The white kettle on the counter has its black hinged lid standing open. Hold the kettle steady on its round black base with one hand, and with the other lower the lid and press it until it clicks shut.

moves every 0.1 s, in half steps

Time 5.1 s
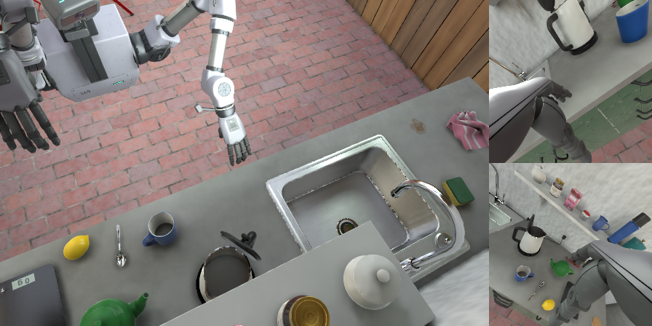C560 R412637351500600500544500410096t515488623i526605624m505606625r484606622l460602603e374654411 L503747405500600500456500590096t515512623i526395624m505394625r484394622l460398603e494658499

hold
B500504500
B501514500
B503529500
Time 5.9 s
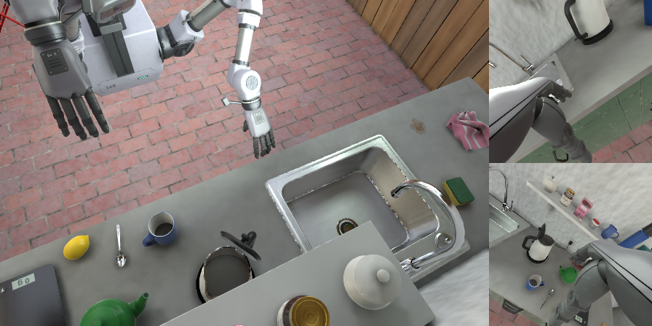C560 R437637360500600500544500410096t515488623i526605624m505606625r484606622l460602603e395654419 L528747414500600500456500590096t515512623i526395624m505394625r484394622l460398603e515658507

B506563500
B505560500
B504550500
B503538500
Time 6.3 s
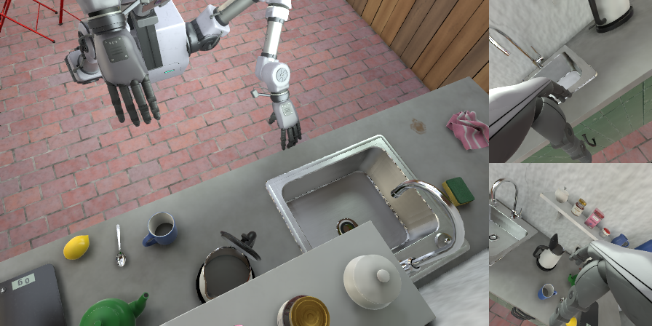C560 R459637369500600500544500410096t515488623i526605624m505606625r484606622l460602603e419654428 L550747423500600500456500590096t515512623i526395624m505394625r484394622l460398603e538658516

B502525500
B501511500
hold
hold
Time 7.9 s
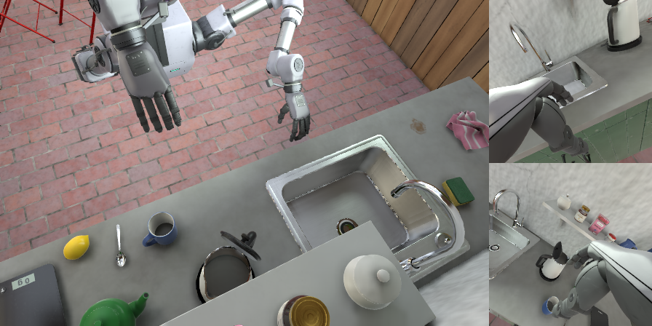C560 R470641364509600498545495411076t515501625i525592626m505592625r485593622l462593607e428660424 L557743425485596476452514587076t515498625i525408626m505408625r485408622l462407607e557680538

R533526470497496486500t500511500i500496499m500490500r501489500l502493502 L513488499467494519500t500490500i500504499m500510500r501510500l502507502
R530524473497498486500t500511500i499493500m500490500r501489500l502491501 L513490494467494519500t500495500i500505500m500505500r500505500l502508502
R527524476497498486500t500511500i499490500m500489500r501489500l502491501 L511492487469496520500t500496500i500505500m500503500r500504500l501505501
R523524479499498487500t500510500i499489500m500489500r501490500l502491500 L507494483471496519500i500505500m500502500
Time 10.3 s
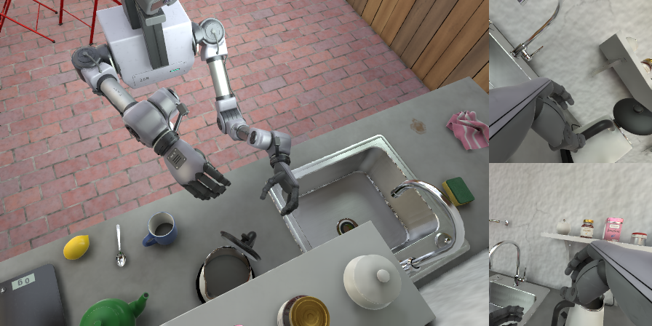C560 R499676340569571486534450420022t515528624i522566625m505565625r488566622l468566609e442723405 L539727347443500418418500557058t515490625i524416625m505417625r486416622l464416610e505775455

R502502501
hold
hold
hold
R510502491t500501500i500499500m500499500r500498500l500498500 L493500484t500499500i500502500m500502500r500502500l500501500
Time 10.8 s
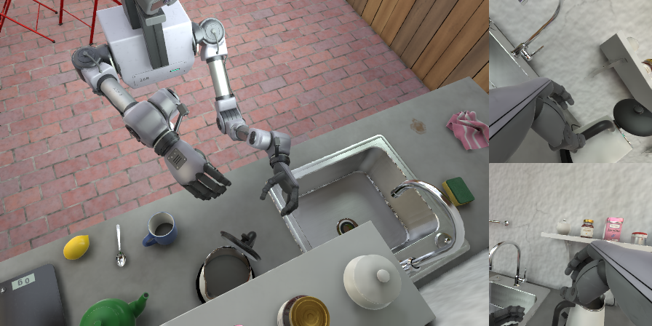C560 R500676340569571486534451420022t515528624i522566625m505565625r488566622l468566609e442724406 L539727347444500417417500556058t515490625i524417625m505417625r486416622l464416610e504775455

R522502481500502500500t500505500i500495500m500496500r500495500l501495500 L483498467t500495500i500505500m500505500r500505500l501504500
R536506467503504499500r500495500l501495500 L470494445m500505500
R545508462503504499500t500504500i500495500m500496500r500494500l501494500 L463494434t500496500i500505500m500505500r500505500l501504500
R551514458501506498500t500504500i500495500m500496500r500494500l501494500 L457494428t500496500i500505500m500505500r500505500l501504500
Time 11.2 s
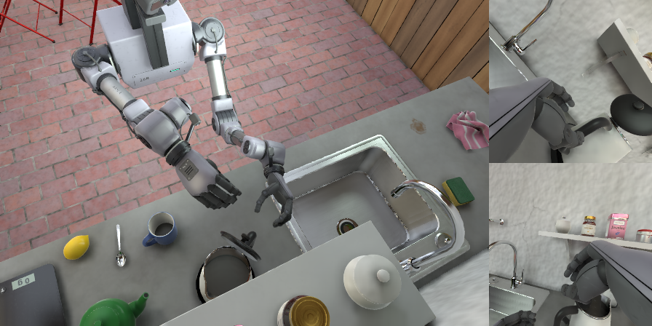C560 R507678333569571486533452419012t515533624i522560625m505561625r488559622l469560610e442720405 L533727335444500417417500556048t515485625i523422625m505423625r486422622l465421610e500770449

R549518457501506498500t500504500i500495500m500496500r501494500l501494500 L457496429t500496500i500505500m500505500r500505500
R548524459501506498500t500504500i500495500m500495500r501494500l501494500 L459498439t500496500i500505500m500505500r500505500l501504500
R546526460501506498500t500504500i499495500m500495500r500494500l501495500 L465500448t500496500i500505500m500505500r500505500l501504500
R538526468t500504500i499495500m500495500 L475500460t500496500i500505500m500505500r500505500
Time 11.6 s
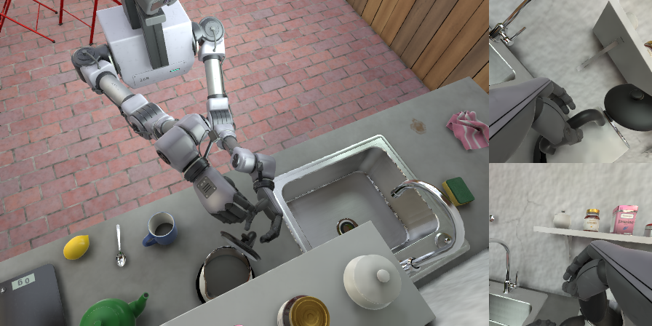C560 R517683324569570484529452417001t515538624i521554626m505555625r489552622l471553610e442712406 L525726323444500417417500556036t515480625i523429625m505429625r487429622l466426610e495762442

R526520478500504500500t500504500m500495500 L484500475t500495500i500505500m500505500r500505500l501504500
R513512488t500503500m500499500 L491502486t500495500i500505500m500505500r500505500l501504500
Rt500505499i500496499m500499500 Lt500495500i500505500m500505500r500505500l501504500
Rt501510497i499494498m500498499 L500500500t500495500i500505500m500505500r500505500l501505500
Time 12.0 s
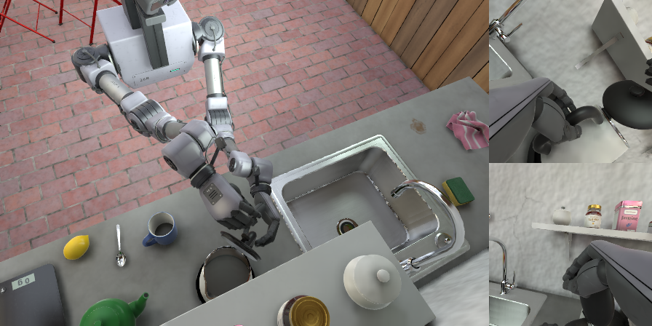C560 R519685322569571483528452417000t515541624i521552626m505552625r489550622l471552610e442709406 L523726320444500417417500556024t515474625i522435625m505436625r488435622l467431610e493759441

Rt502513495i499492497m500496499 Lt500495500i500505500m500505500r500505500l501505500
Rt501505498i500496498m500499499 Lt500499500i500505500m500505500r500505500l501505500
Rt501503499i500497499m500499500 Li499505500m500506500r500505500l501506500
R496500494 Lt500494498i500502499m500501499r500501500l502507500
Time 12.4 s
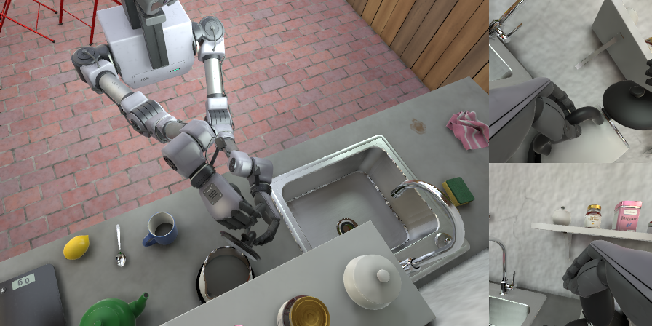C560 R519685322569570483528452417000t515542624i521552626m505551625r489550622l471552610e442709406 L523726321444500417417500556019t515475625i522440626m505441626r488440622l469438610e493759441

R486504482502502501500 Lt501488497i500503498r500502499l501507500
R471508465501504503500 Lt501483495i500504498m500501498r500502499
R459516450501508503500 Lt501484496
R455524440501510503500 Lm500503499l500502499
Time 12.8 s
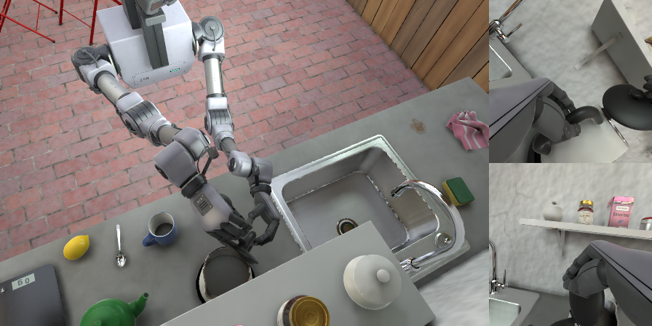C560 R513687314567572481525454415000t515542624i521552626m505551625r489550622l471552610e439708404 L523726320444500417417500556018t515472624i522440625m505439625r488439622l470442610e493759441

R457538434501510503500 Lt502486496
R458550437501510503500 Li500505498
R464560449501510503500
R468562466500510504500
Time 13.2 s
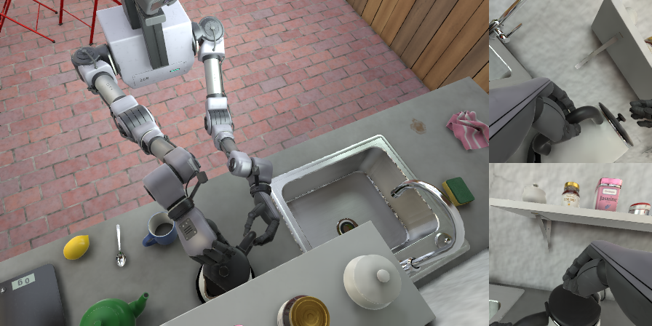C560 R504698302564573477520455413000t515542624i521552626m505551625r489550622l471552610e435708400 L523726320444500417417500556018t515472624i522440625m505440625r488439622l470442609e493759441

R471554480499508504500
R478542489499506502500t501503499
R485534494
R492528499
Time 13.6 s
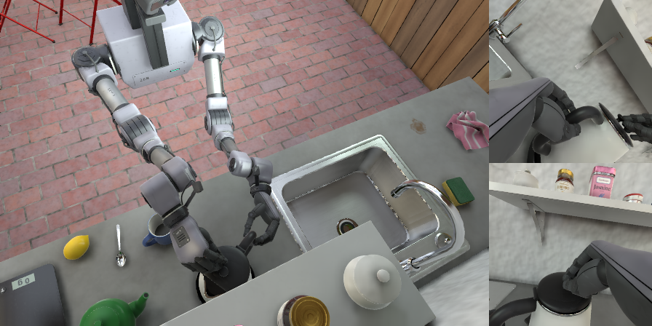C560 R500705300563573474518454413000t515541624i521552626m505551625r489551622l471552610e434718399 L523726320444500417417500556018t515472624i522440625m505440625r488439622l470442609e493759441

R496536500
R496540500r500499499
R498546499
R498548499r500496498
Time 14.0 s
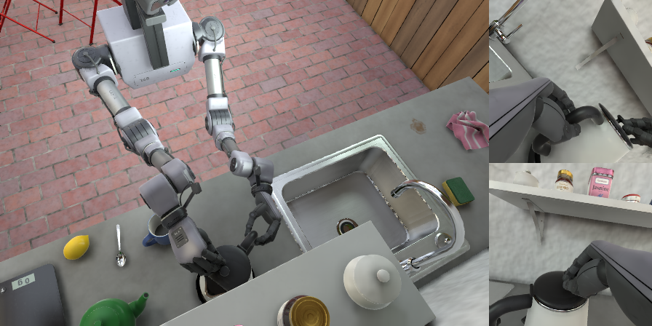C560 R499706300563572472517452414000t515541624i521552626m505551625r488556622l471552610e434723399 L524726320444500417417500556017t515472624i522440624m505440625r488440622l470442609e494759441

R499546502t501505498r500497499
R499546502t501507498i500495498m500499499
Rr500497499
hold
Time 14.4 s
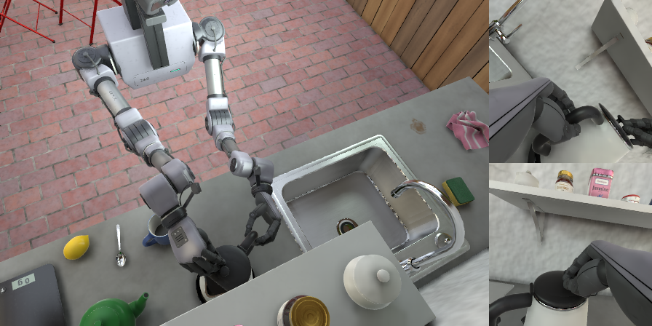C560 R499706300563572472517451415000t515543624i521552626m505552625r488558622l471552610e434724399 L524726320444500417417501556017t515472624i522440624m505440625r488440622l470442609e494759441

R500540500t501505498i500496498m500499499r500498499l500501500 Lt501491499i500502500m500501500r500502499l500501500
R500528500t500496500i500505500m500506500r500503500l498508500 Lt500499500i500501500m500501500r500501500l500501500
R500510500t500484501i501512501m500513501r499507500l497513501 L497500503t500501500i500499500m500499500r500499500l500499500
R500484500t500480501i502518500m500519502r499512500l497515500
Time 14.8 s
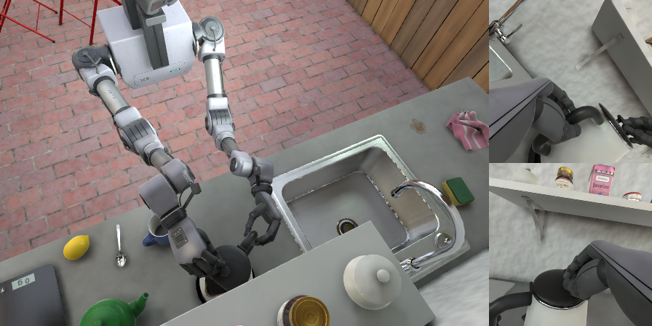C560 R499707300562574474518454413004t517540623i521557625m505561625r488563622l469562610e434723399 L524726321444500417417500556020t515473624i522439625m505439625r488439622l469440610e494759441

R499456502t499476502i502517500m500512500l498509500 L498500506t500501500i500499500m500499500r500499500l500499500
R498438506t498479501i501515500m500510500r499507500l499506499 L505500510i500499500m500499500r500499500l500499500
R492438514t499493500i501506499l499506499 L514500520t500504500i500496500m500496500r500496500l499497500
R483448528t500501500i500501500m500502500 L522500532t500507500i501491500m500491499r499489499l498490500
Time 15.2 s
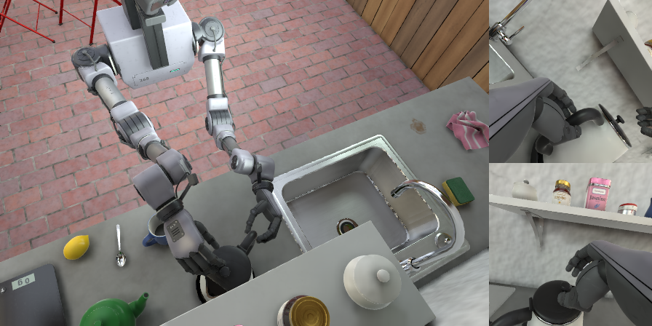C560 R498695302562574474518455413040t515518624i523574625m505573625r487572622l467571609e433714398 L525726324444500417417500556026t515476624i522435625m505436625r488435622l469438610e494761442

R477462538i500498500 L526504542t500509500i501488501m500487500r499491499l498490500
R470476544m500499500 L532502551t500510500i501488500m500487500r499490500l497485500
R466486549 L536502557i501491500m500490500r499490500l497488500
R463494550 L536502561
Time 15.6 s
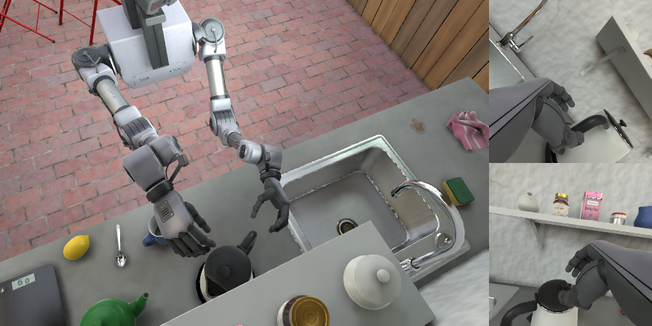C560 R491690311562574474518455413036t515521624i523572625m505572625r487572622l466573609e434721399 L532727334444500417417500556051t515487625i523421625m505420625r486421622l465421610e498767446

R466498549 L535504559t500501500i500497500m500498500
R472500539 L526504544500500500500
R482500525 L517502528
L508502514
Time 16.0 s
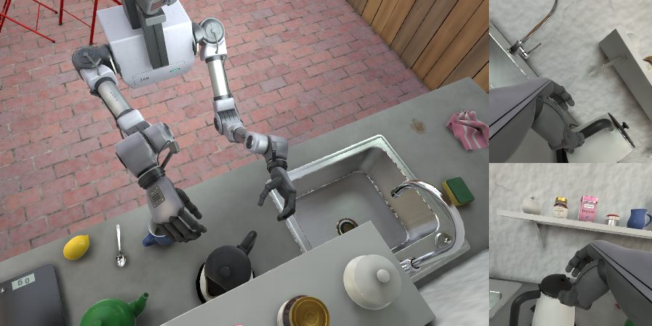C560 R486690318562574474518455413036t515521624i523572625m505572625r487572622l466573609e435729400 L537727343444500417417500556053t515487625i524420625m505419625r486419621l465420610e502773452

hold
R500500500
hold
hold
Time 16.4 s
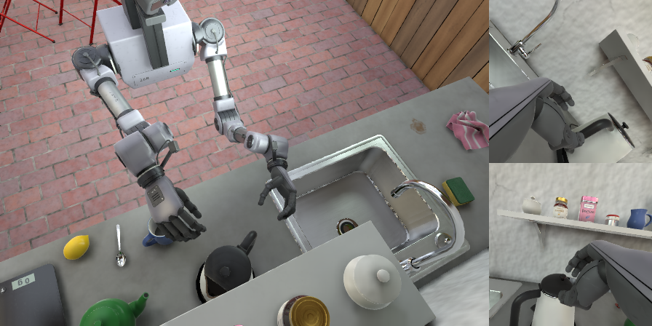C560 R486690319562574475518455413036t515521624i523572625m505572625r487572622l466573609e435729400 L537727343444500417417500556053t515487625i524420625m505419625r486419621l465420610e502773452

hold
hold
hold
hold
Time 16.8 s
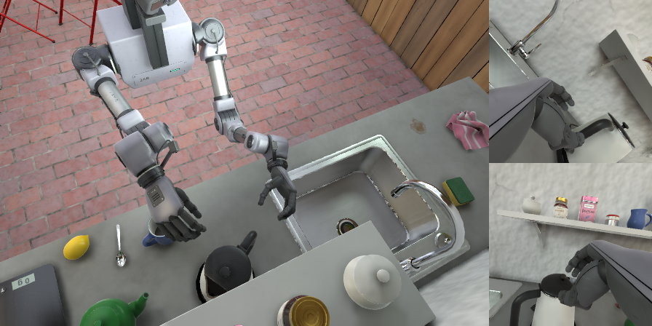C560 R486690319562574475518455413036t515521624i523572625m505572625r487572622l466573609e435729400 L537727343444500417417500556053t515487625i524420625m505419625r486419621l465420610e502773452

done
